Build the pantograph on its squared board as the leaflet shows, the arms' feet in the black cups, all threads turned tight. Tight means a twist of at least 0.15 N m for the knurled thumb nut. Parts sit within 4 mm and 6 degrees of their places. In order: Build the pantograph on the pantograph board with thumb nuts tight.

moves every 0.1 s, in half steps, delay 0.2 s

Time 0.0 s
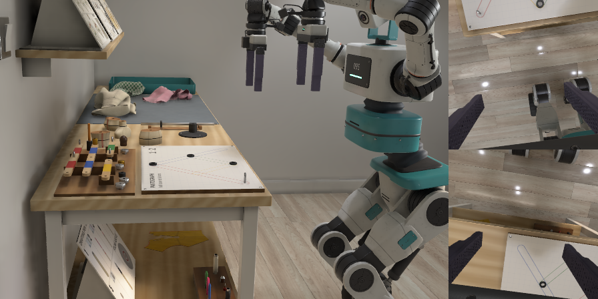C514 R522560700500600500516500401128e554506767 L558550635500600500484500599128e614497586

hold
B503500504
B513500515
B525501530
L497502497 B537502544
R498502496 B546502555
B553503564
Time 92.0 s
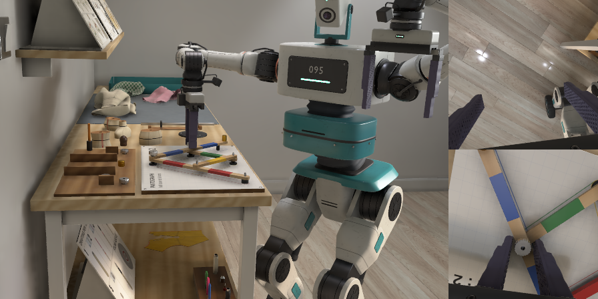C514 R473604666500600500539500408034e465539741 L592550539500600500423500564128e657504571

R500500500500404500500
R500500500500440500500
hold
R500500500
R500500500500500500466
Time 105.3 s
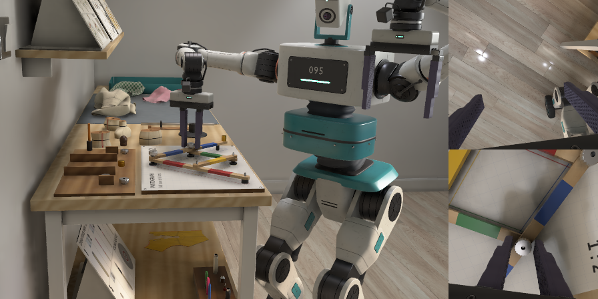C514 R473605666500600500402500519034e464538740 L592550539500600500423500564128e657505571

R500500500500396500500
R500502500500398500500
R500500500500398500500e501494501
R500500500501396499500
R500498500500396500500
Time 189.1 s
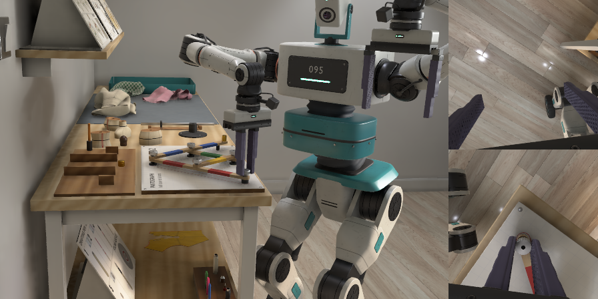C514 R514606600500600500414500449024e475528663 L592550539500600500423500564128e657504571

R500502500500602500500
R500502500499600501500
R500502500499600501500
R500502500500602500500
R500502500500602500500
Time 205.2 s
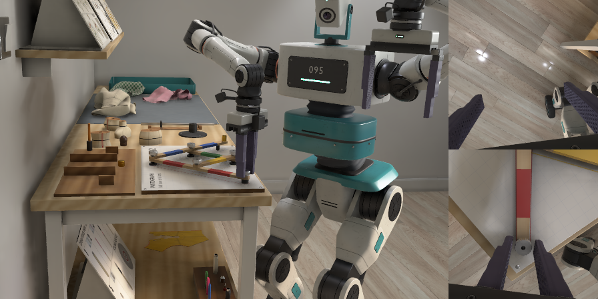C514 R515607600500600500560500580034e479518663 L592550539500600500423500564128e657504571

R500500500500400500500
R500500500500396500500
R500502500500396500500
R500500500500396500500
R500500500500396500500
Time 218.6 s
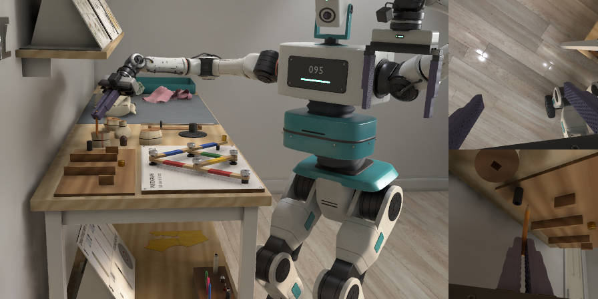C514 R397585677466559427591500458007e483551766 L592550539500600500423500564128e657504571

R627492513499456499500e541532521
R627494516500456500500e538524518
R627494516501456499500e535522516
R625492514500456497500e530520511
R627492516500456497500e529518510
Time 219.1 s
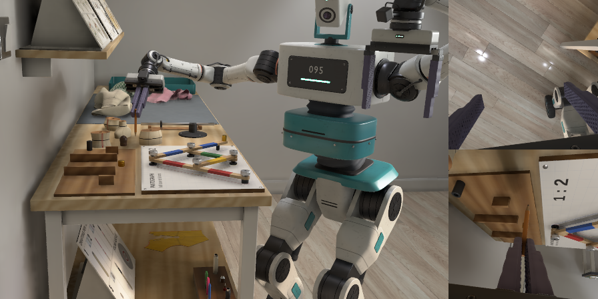C514 R429583681494559419600501493007e496561773 L592550539500600500423500564128e657504571

R627492519499456499500e529512510
R627492519501456499500e527512509
R627492519501456499500e524512506
R625492520500456497500e524510506
R624492522500456497500e526510507
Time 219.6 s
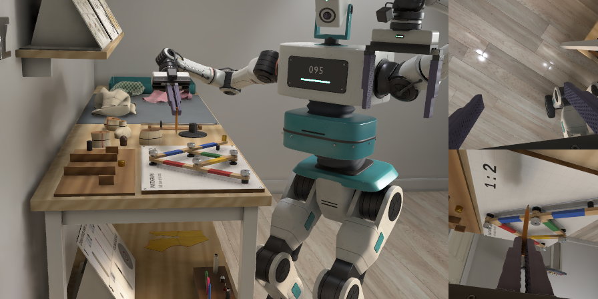C514 R463581686525559424595501532007e505566777 L592550539500600500423500564128e657504571

R617494520499458499500e523510505
R603498518499462499500e522496509
R574508514501474499500e519482512
R546514507501484499500e515484511
R520510502
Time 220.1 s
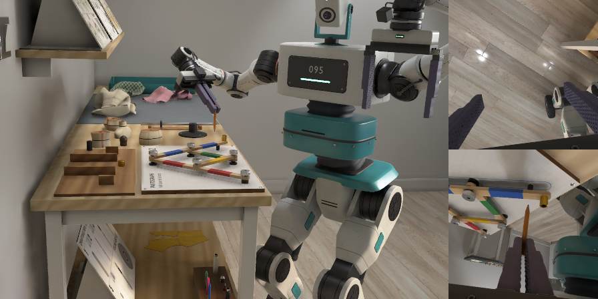C514 R495580692552559438576501565007e513568779 L592550539500600500423500564128e657504571

R504504501
hold
hold
hold
R500504500499500499500
R500508500
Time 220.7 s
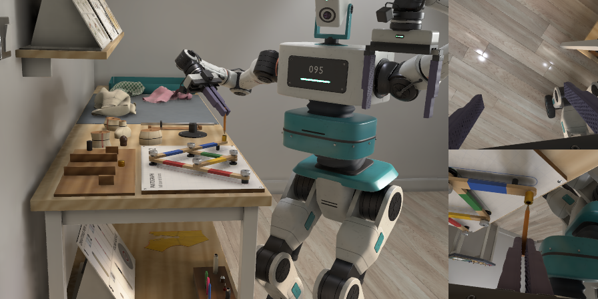C514 R501582693556559442572500570007e515566780 L592550539500600500423500564128e657504571

R500510500500500497500
R500510500
R500510500
R500510500e504492504
R500510500e505482507
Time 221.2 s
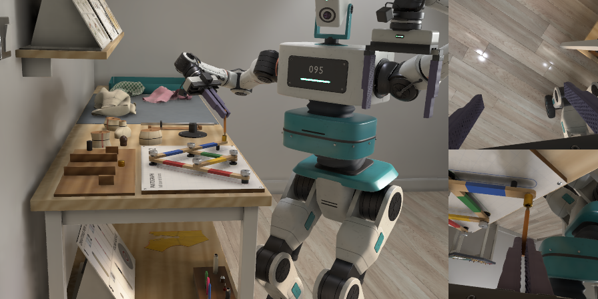C514 R501584693557558442571499570007e515566780 L592550539500600500423500564128e657504571

R500510500e505484507
R500510500e503494503
R500510500e501498501
R500510500
R500510500
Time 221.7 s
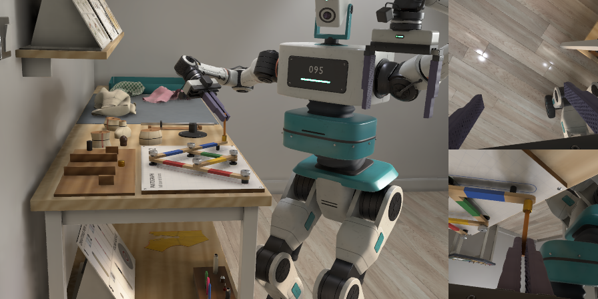C514 R501586693557558442572499570007e516564782 L592550539500600500423500564128e657504571

R500510500
R500512500
R500512500
R500510500
R500510500
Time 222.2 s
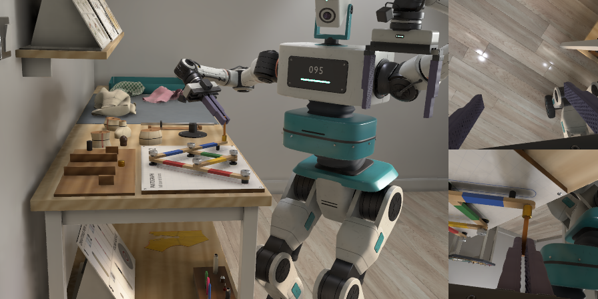C514 R500589693557558442571499570007e517563782 L592550539500600500423500564128e657504571

R500510500
R500510500
R500510500
R500512500
R500512500
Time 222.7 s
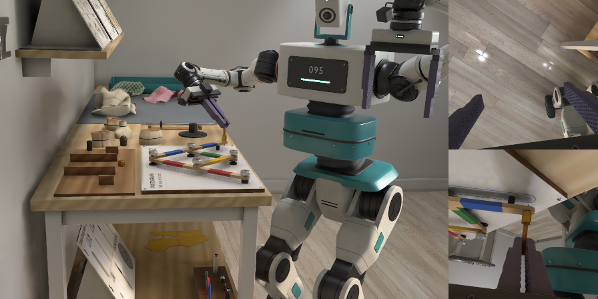C514 R500592693557558442571499570007e517563782 L592550539500600500423500564128e657504571

R500510500
R500508500e504510498
R500506500e501506499
Re500500500
R500500500
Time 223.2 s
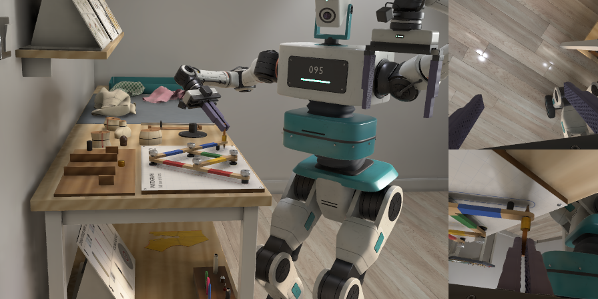C514 R501595693557558442571499570007e518564782 L592550539500600500423500564128e657504571

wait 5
R500500500500500500514
hold
hold
hold
hold
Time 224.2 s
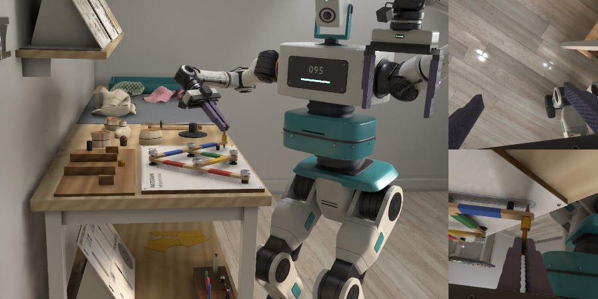C514 R500595693557558442572499570007e518564782 L592550539500600500423500564128e657504571

hold
R491484510500500500516
R477470517499498504500
R457470493491488522500e466504490
R440480462482478540500e438506479
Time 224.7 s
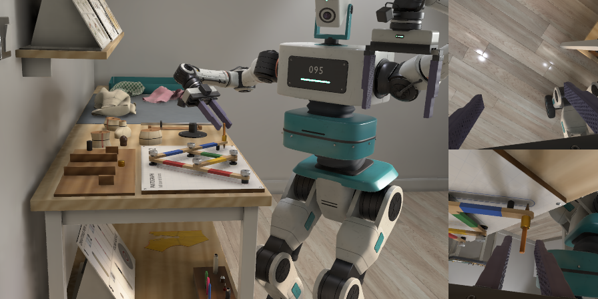C514 R499592694557558442572500570037e517564782 L592550539500600500423500564128e657504571

R427496444477470555500e427498473
R421510435477464563500e424488471
R418516433479462565500e426484468
R416518431482460564500e431478466
R415518433484460564500e435468465
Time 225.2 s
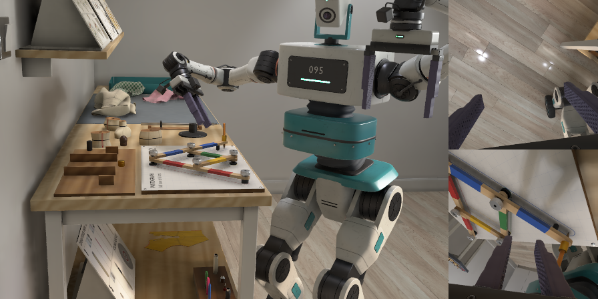C514 R481590682543571444542539582037e501562776 L592550539500600500423500564128e657504571

R415516433484458564500e440462464
R415516433487456564500e443456461
R414516434493454564500e444452457 L500500500
R414516434496454564500
R415516433497452562500
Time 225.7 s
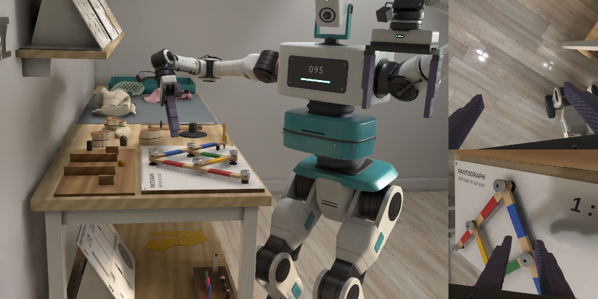C514 R458595664520582447477557579037e483553766 L592550539500600500423500564128e657504571

R417516434500452562500
R414514434505452562500
R415514436508452559500
R422518440509454555500
R444522457506468541500
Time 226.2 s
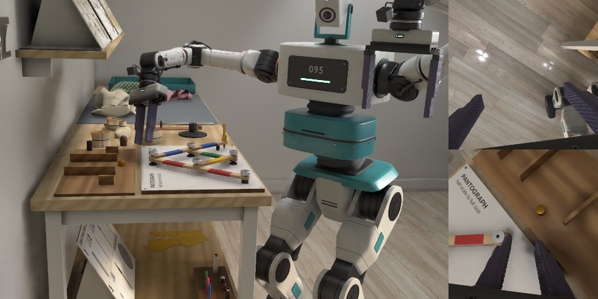C514 R435599646495587451420526554037e469538750 L592550539500600500423500564128e657504571

R466524475504480525500
R483518489502492513500
hold
R500500500
R501500501500500500500
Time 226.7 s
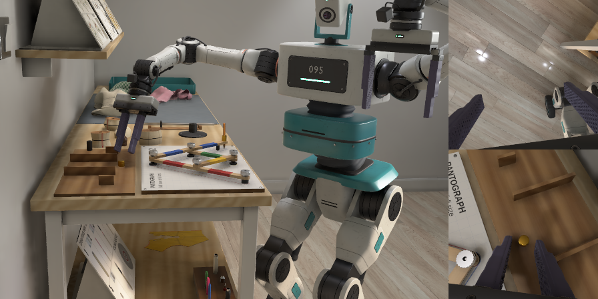C514 R425603637483587453406500535037e464533738 L592550539500600500423500564128e657504571

R500500500
hold
R499502499
R497510494
R495520490
R494524489
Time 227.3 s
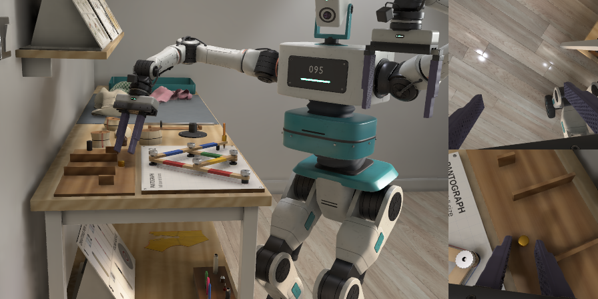C514 R424604637482587453406500535037e464533738 L592550539500600500423500564128e657504571

R495524487
R495524487
R495522490
R497512494
R500504497
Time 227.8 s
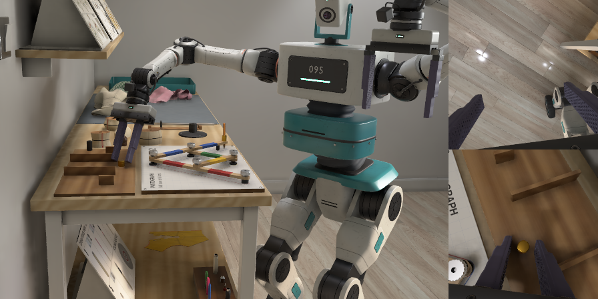C514 R423610634483587453406500535037e462534733 L592550539500600500423500564128e657504571

hold
R500500500500500500464
hold
hold
hold
hold
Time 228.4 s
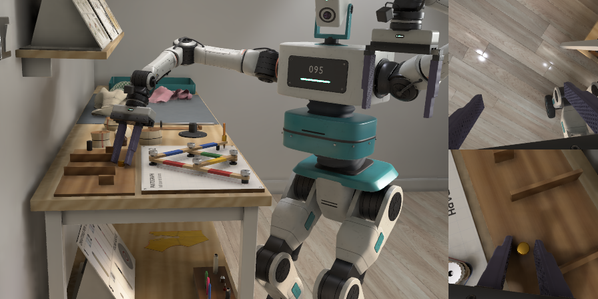C514 R423611633483587453406500535024e462534732 L592550539500600500423500564128e657504571

hold
R507480504500496500500
R519460512500490500500
R549456532500474500500
R580464552500456500500
R598470565500446500500
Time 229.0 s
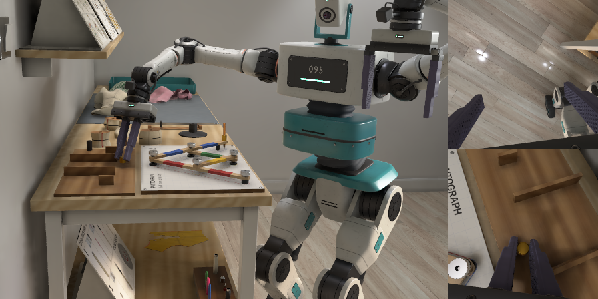C514 R425607634484587453405500532019e463534735 L592550539500600500423500564128e657504571

R605470569501444499500
R608470572501442499500
R608472572500440497500
R606472573500440497500
R608472575503440497500e535538535
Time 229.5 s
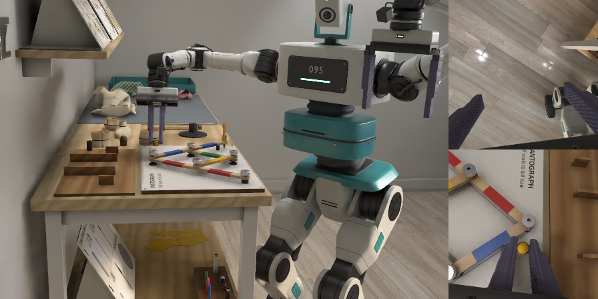C514 R450598651506587450401499486019e473542755 L592550539500600500423500564128e657504571

R608472575503440497500e533536533
R607472576501440499500e531530526
R607474579501442499500e531528523
R604472576501442499500e525524517
R598474574503444497500e517518511
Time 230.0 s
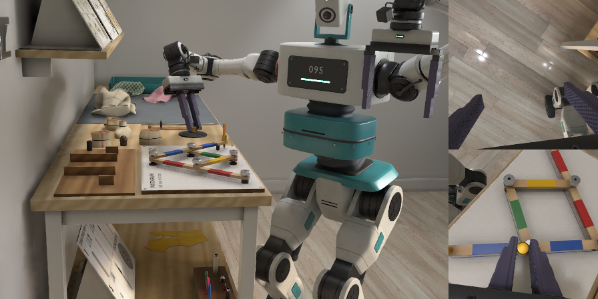C514 R478590672531587461423499436019e483552766 L592550539500600500423500564128e657504571

R589478568503448497500e514516508
R566492552503460497500
R541506532501476499500
R521508516501488499500
R506504505
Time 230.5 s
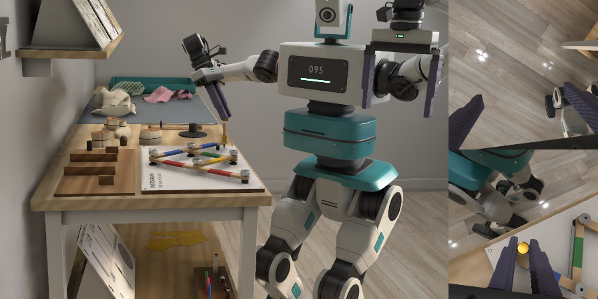C514 R502585690545587479460499408019e489558770 L592550539500600500423500564128e657504571

hold
hold
hold
R496500502
R492502503
